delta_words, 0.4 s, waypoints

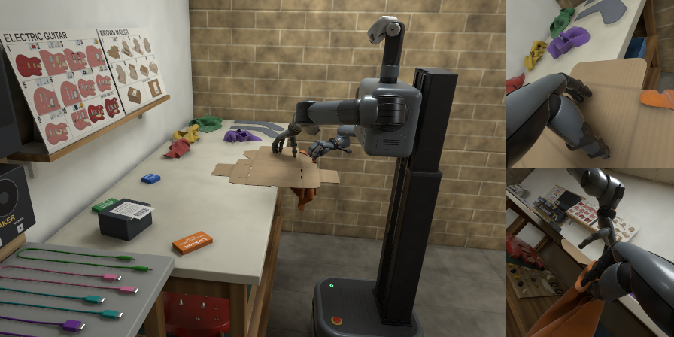R 328 659 1839, -64 70 -31, -59 -71 -39, 0, tips 10 45 122, 24 49 124, 6 56 127, -13 47 121. L 179 605 1767, 2 100 -2, 68 -3 -73, 89, tips 16 6 123, 28 -99 125, 6 -100 124, -17 -99 121. Base. Camera 1465, 1 37 93, 100 -2 0

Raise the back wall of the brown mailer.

R left 3 down 3 away 2 tipnear 6 cw 8 tipleft 10 open 1t513530483i498479490m500483492r499501500 L left 1 down 13 near 4 tipnear 2 ccw 1 tipright 2 close 2t500500500i500500500m500504502r500500500 B500500500
